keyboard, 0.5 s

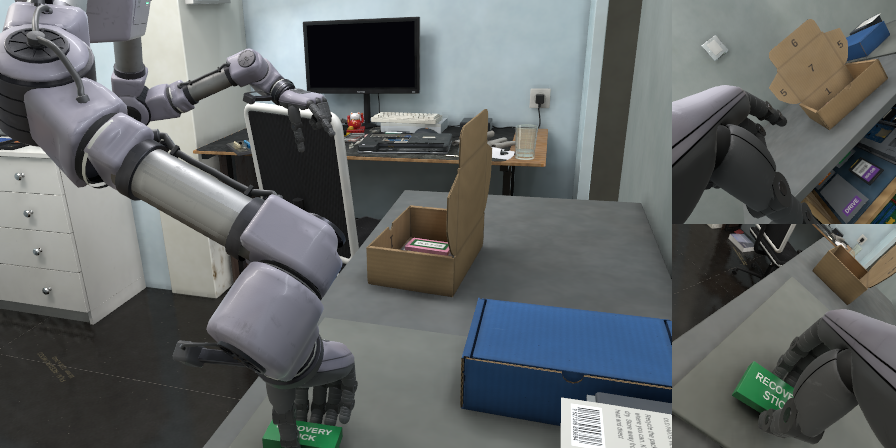R -57 428 532, 0 100 3, 25 -3 97, 31, tips 15 15 125, 22 60 125, 5 61 125, -12 61 122, -30 56 109. L -57 285 1353, 33 91 -27, -70 43 57, 71, tips 15 12 123, 26 -105 125, 5 -44 75, -11 -40 66, -27 -38 59. Base. Camera 1297, -2 34 94, 100 5 0

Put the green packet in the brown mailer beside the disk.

R> d19 r82 w50 e1 x15
